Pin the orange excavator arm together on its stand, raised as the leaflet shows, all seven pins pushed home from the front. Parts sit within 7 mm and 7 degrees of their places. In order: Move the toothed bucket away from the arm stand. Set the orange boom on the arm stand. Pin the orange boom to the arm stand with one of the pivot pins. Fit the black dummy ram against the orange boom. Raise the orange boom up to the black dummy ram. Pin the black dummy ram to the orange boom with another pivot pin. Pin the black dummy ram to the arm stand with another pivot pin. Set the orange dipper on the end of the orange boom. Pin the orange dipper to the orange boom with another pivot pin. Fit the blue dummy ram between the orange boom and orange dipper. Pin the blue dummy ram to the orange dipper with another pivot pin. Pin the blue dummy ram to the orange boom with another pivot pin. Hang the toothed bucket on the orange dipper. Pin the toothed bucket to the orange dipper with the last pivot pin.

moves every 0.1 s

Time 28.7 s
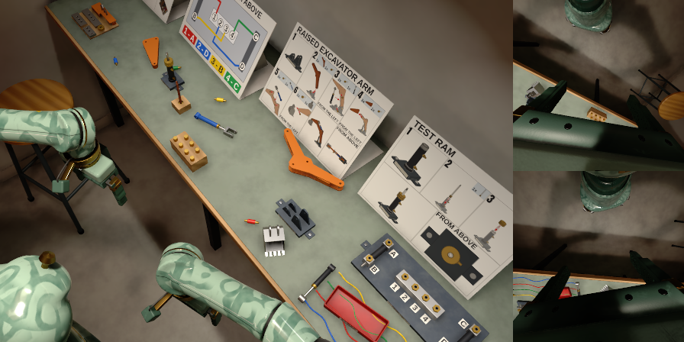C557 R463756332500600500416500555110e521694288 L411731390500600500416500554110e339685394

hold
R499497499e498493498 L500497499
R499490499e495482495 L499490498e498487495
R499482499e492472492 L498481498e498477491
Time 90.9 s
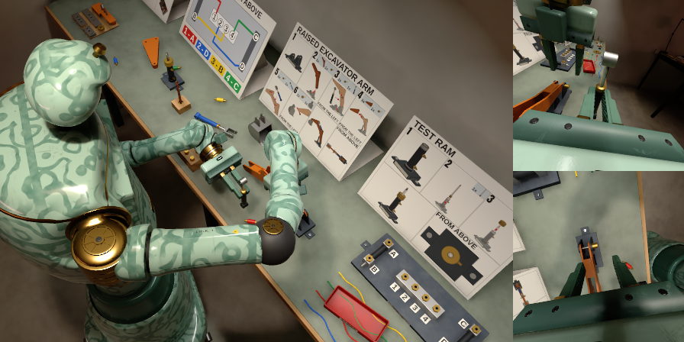C557 R519783412511598486421500438050e505710349 L489779414561521423422500438014e386783450

hold
R496500511
R492500523
R488499535
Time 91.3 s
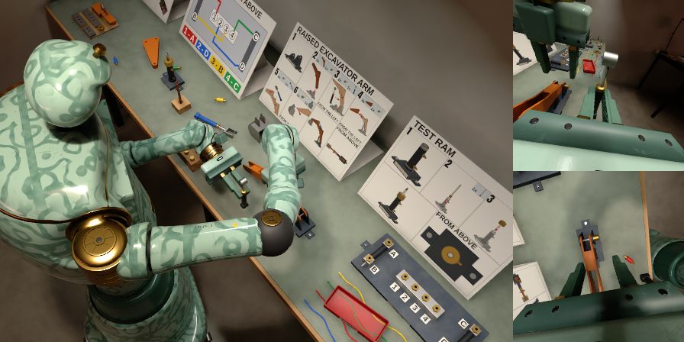C557 R517783419511598486421500439050e504711354 L489779414561521423422500438014e386783449

R485499541
R486500536
R490500526
R495499514
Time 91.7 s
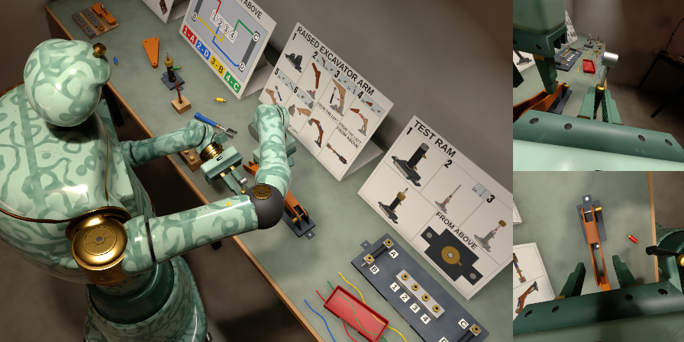C557 R511783433511598486421500438050e500712369 L489779414561521423422500438014e386783449

R498499505
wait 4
R500500500
hold
hold
hold
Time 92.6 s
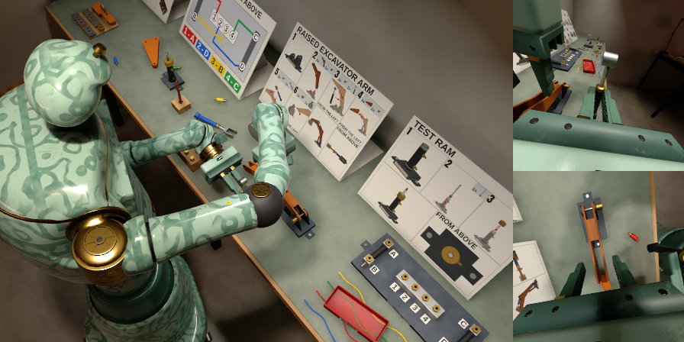C557 R511783433511598486421500438050e500712370 L489779414561521423422500438014e386783449

R503510496500500500497
R506521493501500501500
R506527493501500501497
R504527494501500500495
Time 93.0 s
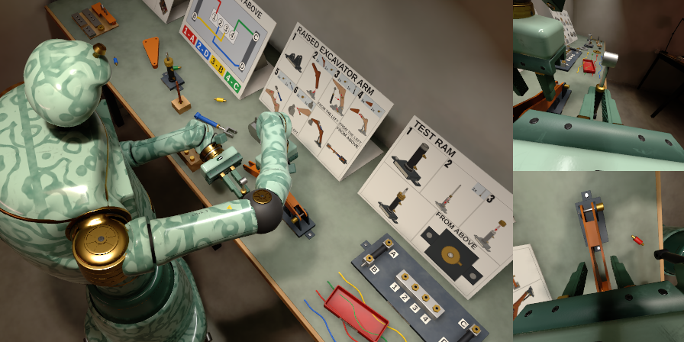C557 R513791431510599487421500439044e500717368 L489779414561521423422500438014e386783449

R502523496
R502517497
R501509498
R500502499
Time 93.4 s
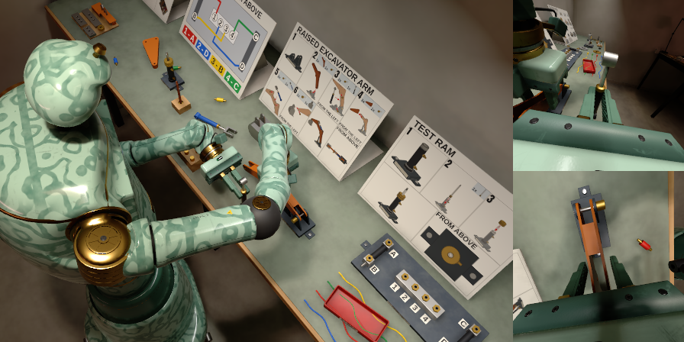C557 R514799430510599487421500438042e499722368 L489779414561521423422500438014e386783449

hold
R500499500500500500460
R500499500500500500460
R499499500500500500463
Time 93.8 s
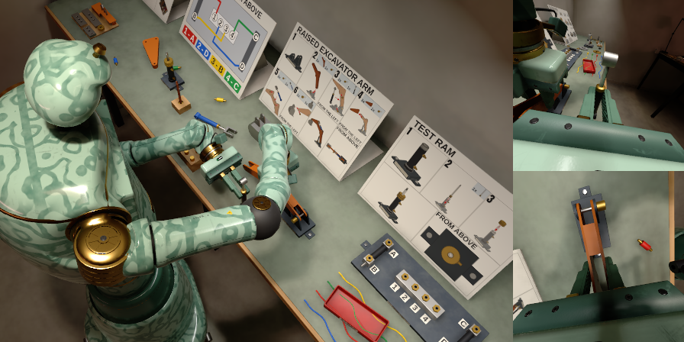C557 R514799430510599487421500438025e499722368 L489779414561521423422500438014e386783449

hold
hold
hold
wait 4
R499494500505500504500
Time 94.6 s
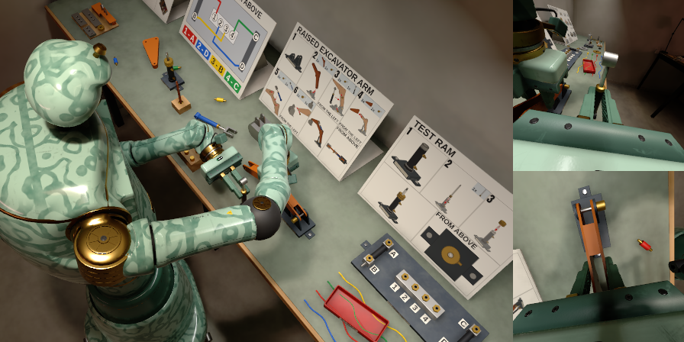C557 R514799430509599488421500438026e499722368 L489779414561521423422500438014e386783449

R500489499510500508500
R501484497516500513500
R502481495519500516500
R503480493521500516500
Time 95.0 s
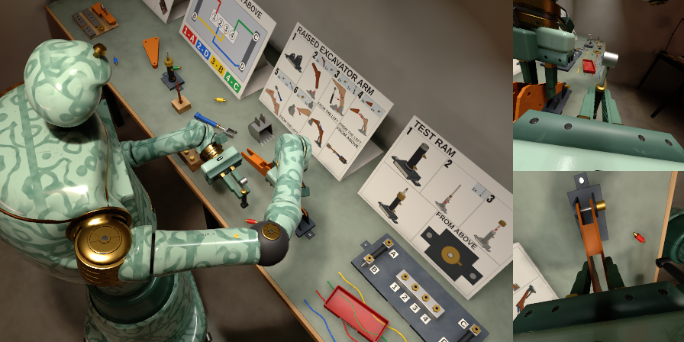C557 R516792428489599513422500438026e503723354 L490779414561521423422500438014e386783449

R505480492521500516500
R506481491521500517500
R507483490520501517500 L501500501
R508484488521501517500 L509503504
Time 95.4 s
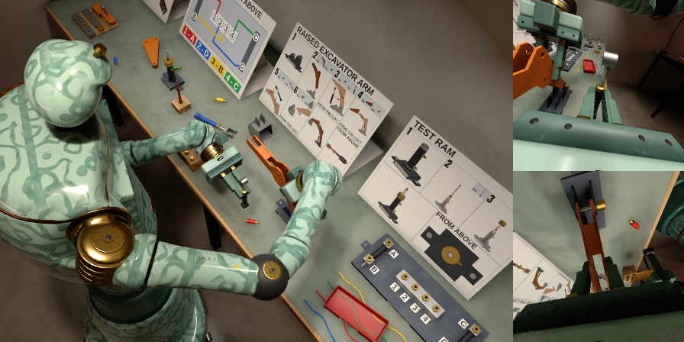C557 R519785424469586540422500438026e502729338 L490779414561521423422500438014e386783450

R509486487521500516500 L518506509
R510488486520500517500 L528510513500501500500
R510490486519500516500 L536513517e536494510
R509492488517500513500 L540513518e540492508
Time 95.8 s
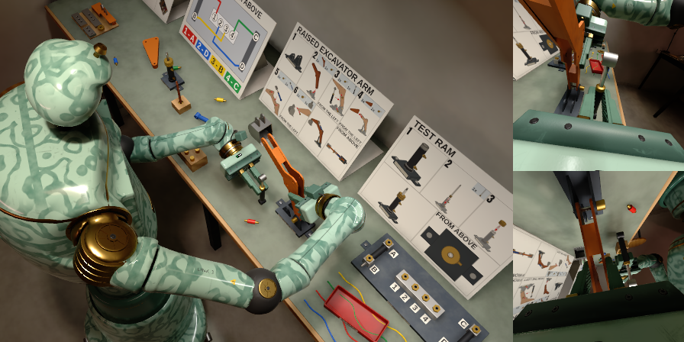C557 R524780417449555566421500438026e499736333 L504784420560521422421500439014e398782454

R506495491513500509500e494515507 L540511516500500500500e539489508
R503497495507500505500 L534506510
R500498499 L526501505
L514500502
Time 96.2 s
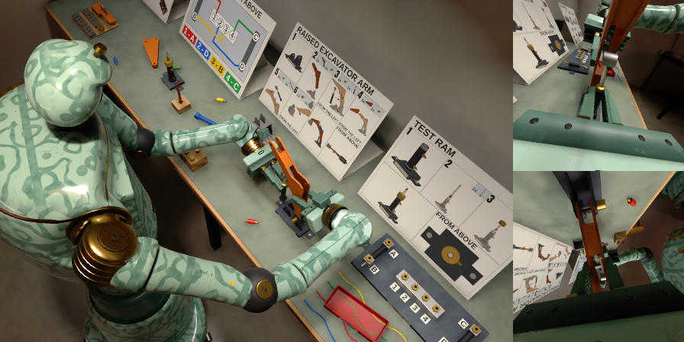C557 R526779416446546570421501438026e497740335 L518787424559521422421499439014e413777457

hold
L499499500
hold
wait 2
L499499500
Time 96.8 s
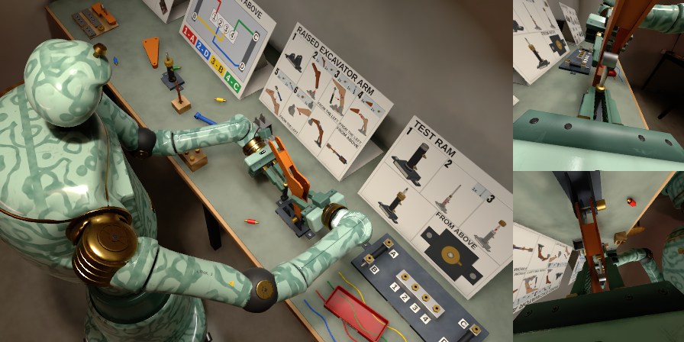C557 R525779416446546570421501438026e497740335 L518787424560521422421499439014e414777457

L499499501
hold
hold
hold
L501500496503500500500
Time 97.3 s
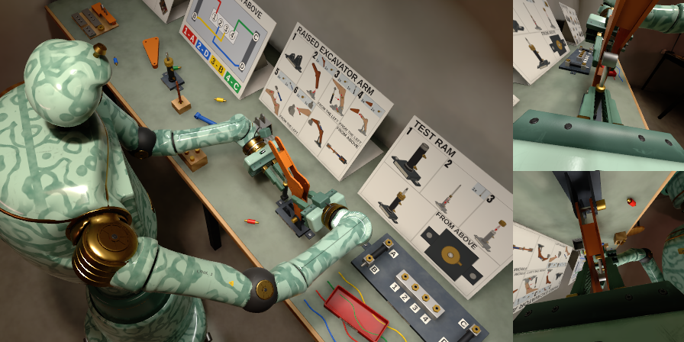C557 R525779416446546570421501438026e497740335 L518787425560521422421499439014e414777457

L503500493505500501500
L502499494
hold
hold
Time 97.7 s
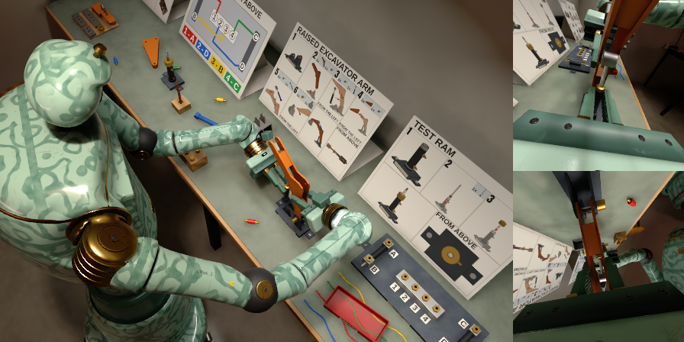C557 R525779416446546570421501438026e497740335 L519787423559525423421501439014e415776456

hold
hold
hold
hold
L500500499
